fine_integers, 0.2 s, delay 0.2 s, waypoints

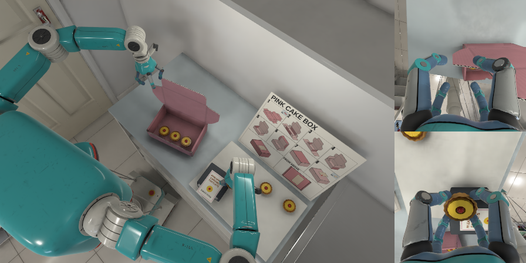R 355 -490 968, 0 -1 -100, -64 77 -1, 46, tips 0 -29 122, 30 0 122, 0 30 123, -29 0 123. L 531 24 1090, 1 -11 -99, 77 -63 7, 61, tips 0 37 123, 37 0 123, 0 -37 123, -37 0 123. Base. Camera 115 -464 1886, 36 22 -91, 53 -85 0
35512,-49015,96759,10624,-29485,153,4555,0,-2914,12230,2971,0,12231,0,2980,12268,-2920,0,12255,53119,2428,108982,27510,12945,-633,6113,0,3715,12271,3744,0,12331,0,-3738,12301,-3710,0,12327,0,0,0

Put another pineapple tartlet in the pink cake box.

39180,-38155,96404,11036,-29417,121,3069,0,-2260,12030,1956,0,11935,0,1873,11958,-1906,0,11945,53163,2400,108980,27411,13084,-629,6123,0,3692,12273,3655,0,12359,0,-3662,12329,-3673,0,12332,-64,1,-9
